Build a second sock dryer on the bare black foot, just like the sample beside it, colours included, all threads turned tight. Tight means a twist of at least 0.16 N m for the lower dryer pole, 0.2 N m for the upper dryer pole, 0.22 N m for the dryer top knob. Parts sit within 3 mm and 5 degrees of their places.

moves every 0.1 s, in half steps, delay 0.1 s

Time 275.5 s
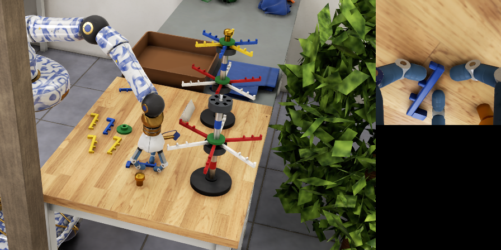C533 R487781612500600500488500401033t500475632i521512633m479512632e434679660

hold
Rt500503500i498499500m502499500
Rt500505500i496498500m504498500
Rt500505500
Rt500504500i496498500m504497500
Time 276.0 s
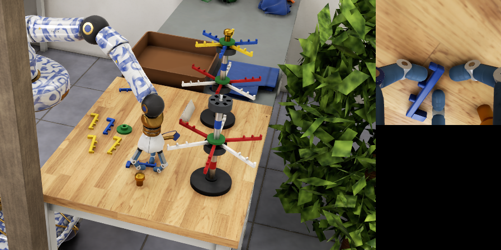C533 R487781612500600500488500401030t500477632i520511633m480512632e434679660

Rt500503500i496498500m504497500
Rt500503500i496497500m504497500
Rt500503500i496497500m504498500
Rt500504500i496497500m504498500
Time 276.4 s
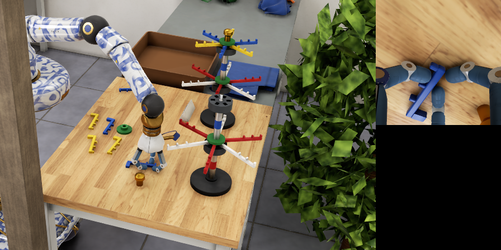C533 R487781612500600499488500401020t500482632i515509633m485509633e434679660

Rt500504500i495498500m504498500
Rt500499500i495498500m504497500
Rt500502498i497498497m503498497
Rt500506495i493494493m508495493
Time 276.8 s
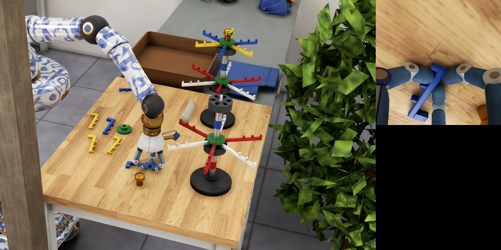C533 R487781612500600499488500401013t500484633i511507633m488507633e434679660

Rt500512492i489492489m512492489
Rt500512492i489492490
Rt500513492i491491492m508492493
Ri492491493m507491494
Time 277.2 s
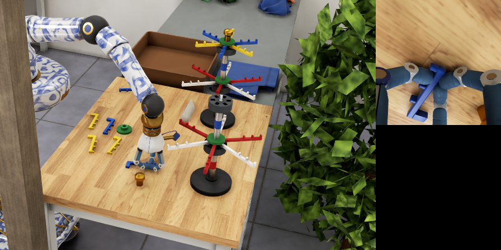C533 R487781612500600499488500401006t500484632i507506629m494506629e434679660

hold
Ri493490493
hold
R500498500t500513491m506490493
